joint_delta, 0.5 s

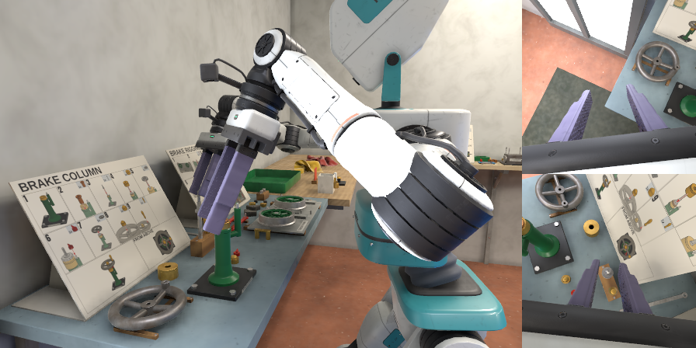R joints 86 24 -66 89 -98 84 9, 556 -13 1000, 28 39 -88, 81 -59 0, 33. L joints 76 79 -38 126 -94 114 65, 389 404 1060, 38 18 -91, 43 -90 0, 60. Torso joints 303. Camera 226 902 1219, 17 -97 -18, -99 -17 -1

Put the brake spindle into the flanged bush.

R489503495506492490500467
